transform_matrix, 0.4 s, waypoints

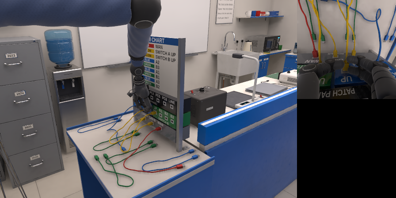R 859 -69 966, 22 14 -96, 4 99 15, 6, tips 0 -17 160, 15 9 162, -15 14 161. Base. Camera 182 -1051 1464, 55 76 -34, 80 -59 -2
matrix: -0.974 0.040 0.225 0.859 0.072 0.988 0.138 -0.069 -0.216 0.150 -0.965 0.966; gripper: 0.006; thumb: 0.000 -0.017 0.160; index: 0.015 0.009 0.162; middle: -0.015 0.014 0.161
base: 0.000 0.000 0.000

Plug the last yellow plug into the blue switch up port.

matrix: -0.973 0.039 0.227 0.872 0.072 0.988 0.137 -0.070 -0.219 0.150 -0.964 0.967; gripper: 0.000; thumb: 0.000 0.003 0.147; index: 0.015 -0.010 0.150; middle: -0.015 -0.003 0.152
